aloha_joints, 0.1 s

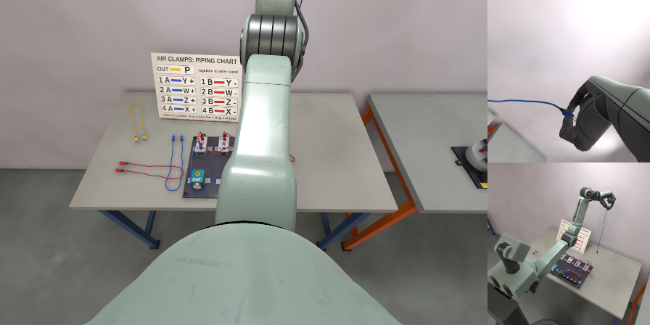R joints 7 91 61 -31 -89 -33, 834 -224 747, 15 -71 -68, 97 -4 26, 1, tips 23 40 129, 25 67 130, 8 54 76, -13 52 67. Torso joints 703. Base. Head 0 56. Camera 101 0 811, 56 0 -83, 0 -100 0
[0.115, 1.585, 1.069, -0.538, -1.556, -0.573, 0.01, 0.023, 0.040, 0.129, 0.025, 0.067, 0.130, 0.008, 0.054, 0.076, -0.013, 0.052, 0.067, 0.703, 0.000, 0.000, 0.000, 0.001, 0.977]

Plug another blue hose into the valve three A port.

[0.115, 1.585, 1.070, -0.538, -1.557, -0.573, 0.00, 0.025, 0.050, 0.125, 0.026, 0.058, 0.125, 0.008, 0.054, 0.076, -0.013, 0.052, 0.067, 0.703, 0.000, 0.000, 0.000, 0.001, 0.977]
